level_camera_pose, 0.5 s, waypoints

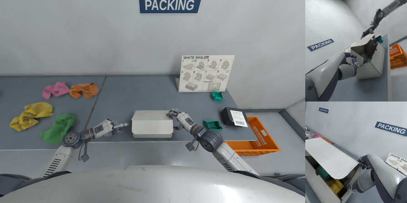R 111 549 269, -48 81 34, -33 -53 78, 69, tips 14 5 125, 21 89 126, 4 88 126, -12 89 121, -28 90 109. L -192 583 233, 53 78 34, -69 63 -36, 0, tips 32 -78 94, 29 -112 120, 5 -40 64, -10 -38 59, -22 -37 54. Base. Head 0 53. Camera 1485, 0 80 60, 100 0 0
R528637317452581534467447578069t500500500i500500500m500500500r500500500l500500500 L452646308553578534431563464000t500500500i500500500m500500500r500500500l500500500 B500500500 E500500

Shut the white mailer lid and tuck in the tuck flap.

R529637317453581534467448579048t502514499i499490500m500495499r500494500l500494500 L464635293546575547433564463000t501501500 E499500
